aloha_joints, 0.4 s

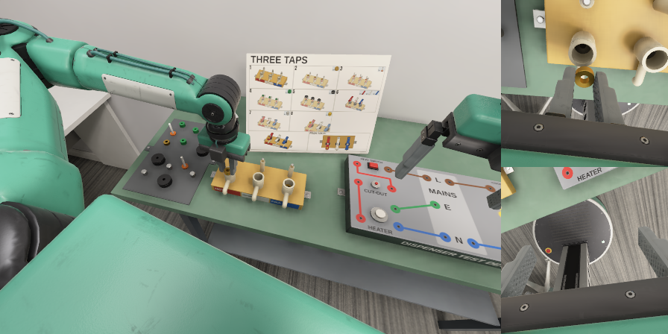R joints 114 45 -84 127 -63 97 -95, 395 -155 288, 0 0 -100, 0 -100 0, 110. L joints 103 58 -107 135 91 -82 81, 403 232 100, -1 1 -100, 9 -100 -1, 20. Torso joints 613. Base. Head 25 52. Camera 122 32 543, 55 26 -79, 43 -90 0
[1.803, 1.017, -1.862, 2.358, 1.596, -1.429, 1.414, 0.18, 1.986, 0.783, -1.467, 2.219, -1.095, 1.701, -1.658, 1.00, 0.613, 0.000, 0.000, 0.000, 0.441, 0.908]

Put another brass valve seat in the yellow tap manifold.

[1.765, 0.795, -1.844, 2.255, 1.592, -1.389, 1.608, 0.16, 1.983, 0.784, -1.469, 2.223, -1.098, 1.697, -1.656, 1.00, 0.615, 0.000, 0.000, 0.000, 0.440, 0.908]
